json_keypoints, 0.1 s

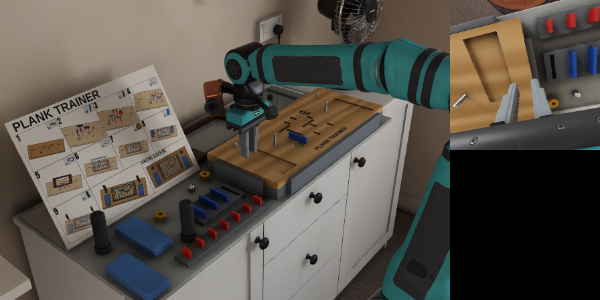R 471 138 117, 0 -1 -100, -42 91 -1, 20. Camera -563 661 792, 79 -35 -50, -42 -91 -3
{"arm": {"points": [470.8, 138.6, 236.8, 479.1, 119.5, 116.9, 462.4, 155.9, 116.6]}}

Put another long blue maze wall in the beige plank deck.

{"arm": {"points": [450.9, 195.9, 226.7, 458.8, 178.0, 106.7, 442.2, 214.4, 106.8]}}
